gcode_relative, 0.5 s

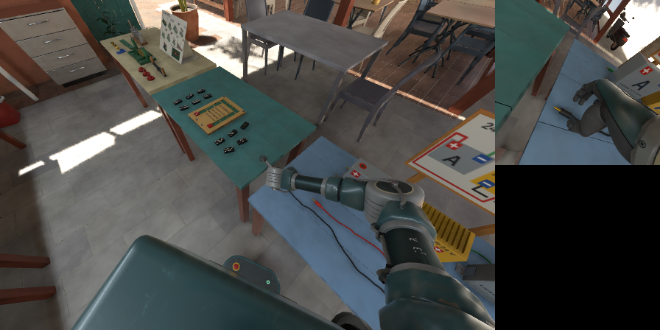R 542 1 805, 9 4 -99, 82 -56 5, 40, tips 15 19 125, 24 74 125, 6 75 125, -10 40 66, -22 39 60. Base. Head 22 57. Camera 120 25 1521, 51 21 -84, 38 -93 0

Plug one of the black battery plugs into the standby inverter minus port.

G91 G1 X0.1 Y-1.9 Z-11.4 A-0.4 B-0.1 C-0.5 S22.1
M100 (thumb) 0.1 2.1 -0.1
M100 (index) 0.0 -0.8 0.0
M100 (middle) 0.0 -1.3 0.0
M100 (ring) 0.1 0.0 -1.1
M100 (little) 0.8 -0.1 0.0
